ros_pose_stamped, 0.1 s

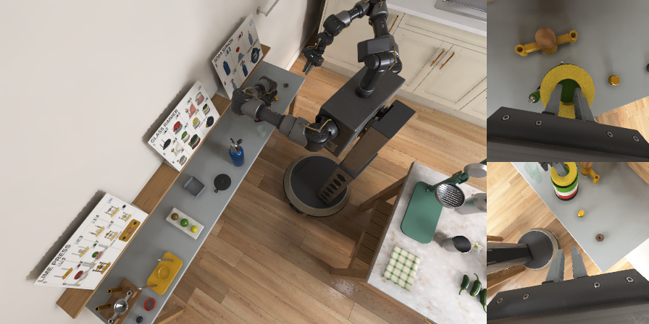R 449 -172 1044, 9 42 -90, 98 -21 0, 15. L 538 110 904, 34 -10 -94, -27 -96 1, 23. Base. Camera -133 793 2250, 32 -22 -92, -69 -72 -7
right_pose: {position: {x: 0.4495, y: -0.1720, z: 1.0444}, orientation: {x: -0.759, y: -0.614, z: -0.169, w: 0.138}}
right_gripper: {position: 0.0150}
left_pose: {position: {x: 0.5384, y: 0.1096, z: 0.9044}, orientation: {x: 0.975, y: -0.133, z: 0.177, w: 0.027}}
left_gripper: {position: 0.0234}
base: {forward: 0.0000, left: 0.0000, turn_left: 0.000}

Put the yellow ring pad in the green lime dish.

right_pose: {position: {x: 0.4493, y: -0.1723, z: 1.0446}, orientation: {x: -0.759, y: -0.614, z: -0.169, w: 0.138}}
left_pose: {position: {x: 0.5386, y: 0.1093, z: 0.9264}, orientation: {x: 0.975, y: -0.133, z: 0.177, w: 0.027}}
left_gripper: {position: 0.0248}
base: {forward: -0.0002, left: 0.0000, turn_left: 0.000}
